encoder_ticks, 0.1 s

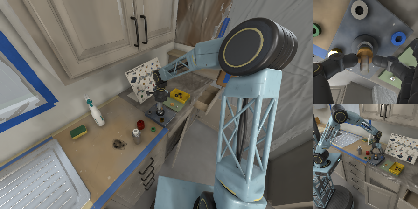R joints -3 30 32 104 -19 52 43, 629 291 1011, 0 0 -100, 100 0 0, 25, tips 0 -26 159, 30 95 176, 0 22 161, -30 105 172. Torso joints 485. Base. Head 10 44. Camera 21 217 1640, 71 12 -70, 17 -99 0
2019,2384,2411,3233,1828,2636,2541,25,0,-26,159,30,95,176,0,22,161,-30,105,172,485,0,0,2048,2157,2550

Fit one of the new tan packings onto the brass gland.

2019,2384,2411,3232,1828,2636,2541,10,0,-10,150,30,95,176,0,-3,146,-30,108,170,485,0,0,2048,2157,2550
